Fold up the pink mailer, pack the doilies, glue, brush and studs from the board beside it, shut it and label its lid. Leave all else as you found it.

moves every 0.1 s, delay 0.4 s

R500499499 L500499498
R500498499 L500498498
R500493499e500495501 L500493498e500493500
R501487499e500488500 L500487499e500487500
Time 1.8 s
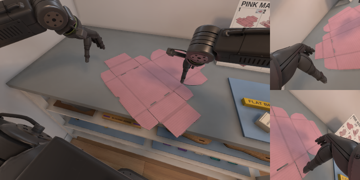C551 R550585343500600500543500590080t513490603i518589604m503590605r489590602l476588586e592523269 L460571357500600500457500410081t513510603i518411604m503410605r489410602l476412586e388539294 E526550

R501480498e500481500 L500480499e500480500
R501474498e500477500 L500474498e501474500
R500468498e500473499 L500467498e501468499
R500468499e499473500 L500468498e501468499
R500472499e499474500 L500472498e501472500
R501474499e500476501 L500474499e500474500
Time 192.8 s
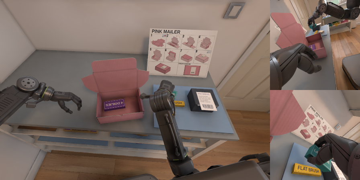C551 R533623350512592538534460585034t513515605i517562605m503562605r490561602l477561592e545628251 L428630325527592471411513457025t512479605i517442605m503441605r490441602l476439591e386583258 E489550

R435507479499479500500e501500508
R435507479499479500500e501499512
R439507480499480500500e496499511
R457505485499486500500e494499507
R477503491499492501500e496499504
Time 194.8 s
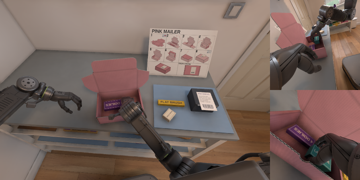C551 R487645336496600509484490598034t513515605i517562605m503562605r489561602l477561592e544627259 L428629325527592471411513457025t512479605i517442605m503441605r490441602l476439591e385583258 E489550

Rt500499500i500502500m500502500r500502500l500503500
Rt500498500i500503500m500503500r500503500l500503500
Rt500497499i500506500m500504500r500504500l500504500
Rt500497499i500507500l500503500
Rt500497499
Rt500497500
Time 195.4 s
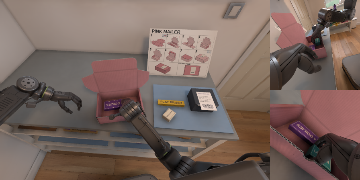C551 R487649336496600504483495598038t513512605i517562605m503563605r489563603l477563592e544627260 L428629326527592471411513457025t512479605i517442605m503441605r490441602l476439591e386583258 E489550

R501497499501500500500t500498500i500501500
R501484499506500501500t500498500i500499500
R501470499512500502500t500499500i500498500
R501459499517501503500i500498500
R502456498520502504500t500496500i500503500m500504500r500505500l500506500
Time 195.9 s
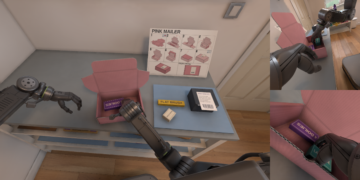C551 R487650336497600504483496599047t513508604i517569605m503567605r489567602l476567592e544627259 L428629325527592471411513457025t512479605i517442605m503441605r490441602l476439591e386583258 E489550

R507459498520503503500t500498500
R514464501518503503500t500499500m500504500
R528473506513503502500t500501500i500502500l501502500e523501497
R541482510509502502500e532499500
R553489514505502501500t500501500e540498502
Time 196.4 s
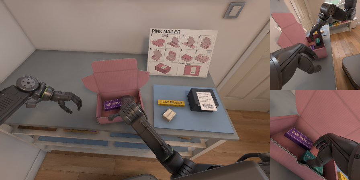C551 R487638336494598520484479597048t513507604i517568605m503568605r489568603l476569592e545628257 L428629325527592471411513457025t512479605i517442605m503441605r490441602l476439591e386583258 E489550

R560493516503502500500t500501500l500501499e544496502
R563495517502503500500e545493502
R564496518501503500500
R564496516501504500500l499501499
R564499513500505500500
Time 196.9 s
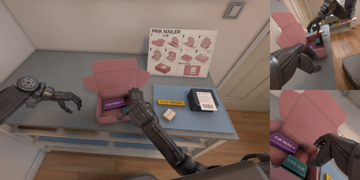C551 R498628340492592538489462592053t513506604i517571605m503572605r489572602l477574592e556628255 L428629326527592471411513457025t512479605i517442605m503441605r490441602l476439591e386583258 E489550

R564502508500507500500
R563506502499510500500
R563509496498512499500l500503499
R560511492498513499500e524490476
R543509493498510499500
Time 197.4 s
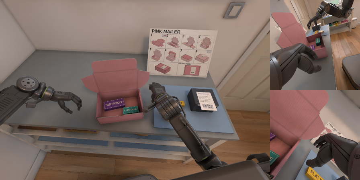C551 R524626347494592539493460592052t513506604i517572605m503572605r489572602l477572593e574624255 L428629325527592471411513457025t512479605i517442605m503441605r490441602l476439591e385583258 E489550

R524505495
hold
hold
hold
hold
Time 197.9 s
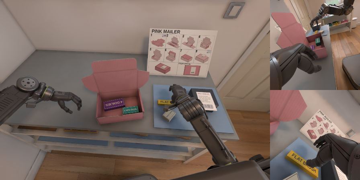C551 R550630346499593537507463593052t513507604i517572605m503572605r489572602l478572593e586620246 L427629326527592471411513457025t512479605i517442605m503441605r490441602l476439591e385583258 E489550

hold
hold
R499499499
hold
hold
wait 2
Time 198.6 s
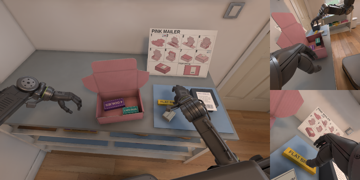C551 R551630346500593537508463593052t513507604i517572605m503572605r489572602l478572593e586620246 L428629326527592471411513457025t512479605i517442605m503441605r490441602l476439591e385583258 E489550

R500513502494500501500
R500525505488500501500
R500534507484500501500
R500534506484500501500
R500531505487500501500
R500526504490500501500
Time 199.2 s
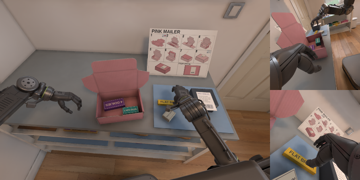C551 R551631346500593536508464593052t513507604i517572605m503572605r489572602l478572593e586620246 L428629326527592471411513457025t512479605i517442605m503441605r490441602l476439591e385583258 E489550

R501523503493500501500
R501520503495500500500
R501514502
hold
hold
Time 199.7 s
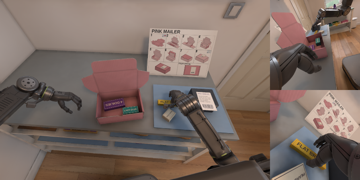C551 R550645348499599516509484598052t513507604i517572605m503572605r489572602l478572593e584620252 L428629325527592471411513457025t512479605i517442605m503441605r490441602l476439591e385583258 E489550

R500501499t500504500i500497500m500497500r500497500l499501499
Rt500506500i500494500m500495500r500495500l499499499
Rl499499499
Rt500506500i500495500m500495500r500495500l499501499
Rt500506500i500495500m500495500r500495500l499502498
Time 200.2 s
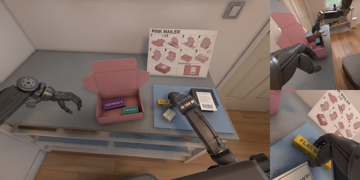C551 R551650349499599512509489599052t513507604i517572605m503572605r489572602l478572593e584621254 L428629326527592471411513457025t512479605i517442605m503441605r490441602l476439591e385583258 E489550

Ri500495500m500495500r500494500
Rt500505500i500496500m500495500r500494500l500507498
Rt500505500i500496500m500495500r500494500
Ri500496500m500495500r500494500
Rt500505500i500496500m500495500r500494500
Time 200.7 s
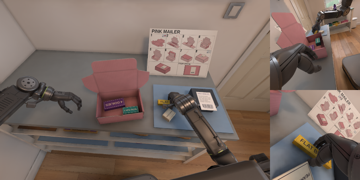C551 R550650349499599511509489599040t512510604i517563605m503564605r489564603l477569593e583621254 L428629326527592471411513457025t512479605i517442605m503441605r490441602l476439591e385583258 E489550

Rt500505500i500496500m500495500r500494500
Ri500496500m500495500r500494500
Rt500500501i501496500m500495500r500499499
Ri501496500m500499500
Rt500506499i500499499m500499499r500498499l500499500
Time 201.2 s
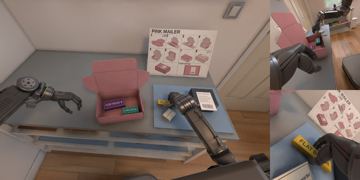C551 R550650349499599511509489599031t512514604i517558605m503557605r489556603l477576591e583621254 L428629326527592471411513457025t512479605i517442605m503441605r490441602l476439591e385583258 E489550

Rt501513498i499496499m500498499r500499500
Rt502520496i499493498m501495498r500498500l500499500
Rt502520496i500492498r501497499l500499500
R501499500i500490497m501493497l500498500
R501487499503500500500
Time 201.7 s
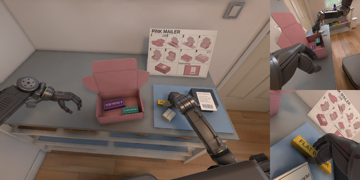C551 R551650349499599511509489599027t512514605i518554605m503554606r489553602l477575592e583621254 L428629326527592471411513457025t512479605i517442605m503441605r490441602l476439591e385583258 E489550

R501474499507500500500t501519495m500493498r500497499
R500461497513500500500l500499500
R499455496516500499500e507497490
R495454496518499499500e505498490
R489457497518497499500
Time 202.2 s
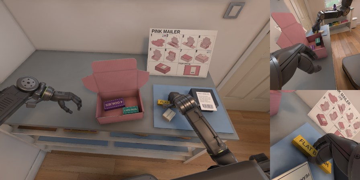C551 R551648349499599513509487599025t514516605i518554605m504553605r490552602l477572592e584621254 L428629325527592471411513457025t512479605i517442605m503441605r490441602l476439591e385583258 E489550

R476467497514494499500t499519495l500499500
R462477498510491500500
R449486498506489500500
R440493498503489500500
R436497498501491500500l500499500
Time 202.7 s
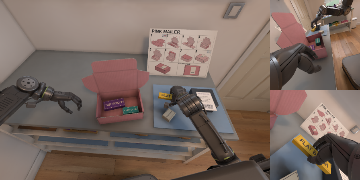C551 R549632349499595533507468594024t514516604i518554605m504553606r490552602l477571592e585620250 L428629326527592471411513457025t512479605i517442605m503441605r490441602l476439591e385583258 E489550

R434499498500493500500
R434500498
R434501498499497501500e451508517
R434501497e450505517
R434501498499498501500
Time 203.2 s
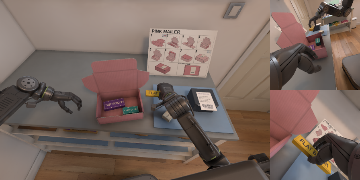C551 R529626349495591541495459591024t513516604i518554605m504553606r490552602l477570592e576624254 L428629325527592471411513457025t512479605i517442605m503441605r490441602l476439591e385583258 E489550

R434501498499498500500
R434502498499497500500
R434502497e457492518
R438501497499498501500e468489527
R457500498e481490525
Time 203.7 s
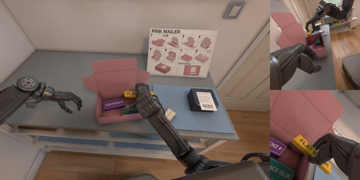C551 R501627348493592539491460591024t513516604i518554605m504553606r490552602l477569592e556627261 L428629325527592471411513457025t512479605i517442605m503441605r490441602l476439591e385583258 E489550

R478500499
R494500499500499500500
hold
Rt498519495l500499500
hold
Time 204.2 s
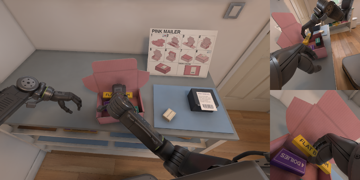C551 R475628348493592538489462592024t513516604i518554605m504553606r490552602l477569592e540624269 L428629325527592471411513457025t512479605i517442605m503441605r490441602l476439591e386583258 E489550

hold
hold
R502500500
hold
hold
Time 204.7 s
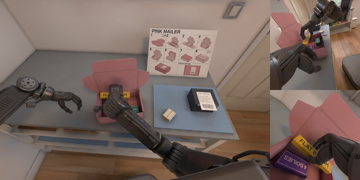C551 R473628348493592538488462592024t512516604i518554605m504553606r489553602l477569592e539624271 L428629325527592471411513457025t512479605i517442605m503441605r490441602l476439591e386583258 E489550

hold
R501517501494498499500
R501534502489497499500
R502543502485496498500
R502540502485497498500
R501532501486498498500
R501524501487499498500t500514497i500493498m500495498l500499500e499494513
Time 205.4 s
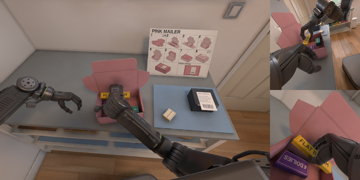C551 R473629348492593536487463592024t512516604i518554605m504553606r489553602l477569592e539624271 L428629325527592471411513457025t512479605i517442605m503441605r490441602l476439591e386583258 E489550

R501514500t500505499i500498499m500498499r500499500e501495513
Rt500499500i500501500m500501500r500501500l500501500
Rt500499500i500502500m500502500r500502500l500502500
R501501499499500500500t500499500i500502500m500502500r500502500l500503500
Rt500498500i500502500m500502500r500503500l500503500
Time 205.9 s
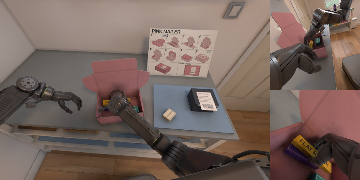C551 R473645348494598516483483597025t512516604i518554605m503553606r489553602l477568592e538623273 L428629325527592471411513457025t512479605i517442605m503441605r490441602l476439591e386583258 E489550

Rt500495500i500507500m500507500r500507500l500506500
Rt500494500i500507500m500509500r500509500l500503500
Rl501500500
Rl500499500
R501497499502500500500t500501500l500498500
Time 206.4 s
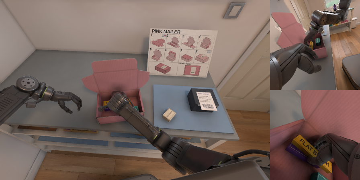C551 R473647348495599512483487598029t513514604i518557605m503556606r489555602l476571592e539622275 L428629325527592471411513457025t512479605i517442605m503441605r490441602l476439591e386583258 E489550

R502487499508500501500t500503500m500500499l500495500
R502474498514500503500t500505500l500496500
R502461497518502504500l500497500
R504453496518503503500t500499500i500505500m500504500r500505500l500502500
R517457497514503503500t500492500i500510500m500510500r500510500l501505500
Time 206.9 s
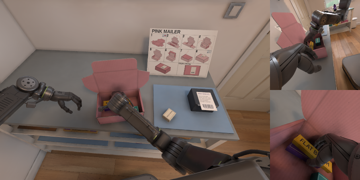C551 R473647348495599512483487598042t512509604i518564605m503565606r489564602l477573592e539622275 L428629325527592471411513457025t512479605i517442605m503441605r490441602l476439591e386583258 E489550

R533467499510501502500t500487500i500514500m500514500r500514500l501509499
R551480500506498501500t500489500r500511500e545503497
R562489500503496500500m500506500l500505498e557501496
R567494499501495500500l499503499e564497494
R569496499500495500500
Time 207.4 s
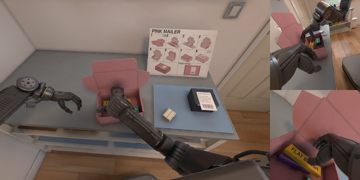C551 R475632348492594533486466593045t513511604i518568605m503568605r489569602l477571592e542624272 L428629325527592471411513457025t512479605i517442605m503441605r490441602l476439591e386583258 E489550

R569496499500495499500
R568496499501494499500
R565497496500493499500
R561498493500491500500
R556499488499489499500e569461483
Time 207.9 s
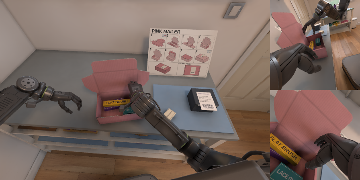C551 R498627348489592537482461590066t512500604i518579605m503579605r489580602l476580590e564624269 L428629325527592471411513457025t512479605i517442605m503441605r490441602l476439591e385583258 E489550

R551501484499487499500e568453483
R545502479498485499500
R540503475498482499500
R535504470497480499500
R531505467497479498500
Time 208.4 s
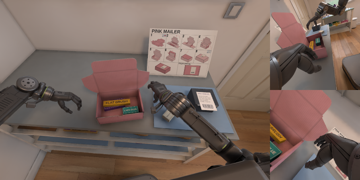C551 R524626346486592536471461588066t512500604i518579605m503579605r489580602l476580590e593614262 L428629325527592471411513457025t512479605i517442605m503441605r490441602l476439591e385583258 E489550

R528506467497479498500
R525505469497480498500
R518504475497484499500
hold
R503501492498495500500
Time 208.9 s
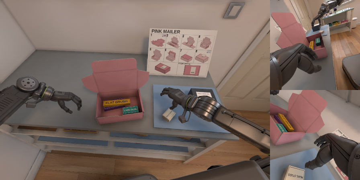C551 R540628336479593529449464578066t512500604i518579605m503579605r489580602l476580590e618587255 L427629325527592471411513457025t512479605i517442605m503441605r490441602l476439591e385583258 E489550

R501500497499498500500
hold
hold
R499509500497500497500e498505507
R498520501494500493500e495514512
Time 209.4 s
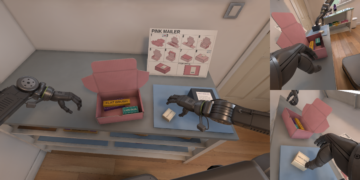C551 R547629327475595521434468568066t512500604i518579605m503579605r489580602l476580590e625564258 L428629326527592471411513457025t512479605i517442605m503441605r490441602l476439591e385583258 E489550

R496528503491499490500e492525514
R495531503490498489500
R494531502490498490500
R493528501492498492500
R494525501494499494500
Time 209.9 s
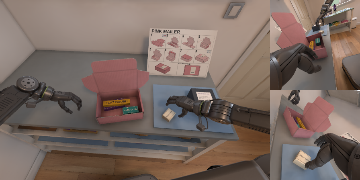C551 R547632327478596518433472568066t512500604i518579605m503579605r489580602l476580590e624566260 L427629326527592471411513457025t512479605i517442605m503441605r490441602l476439591e385583258 E489550

R495522501495499495500
R497517501
R498510500498500498500
hold
hold
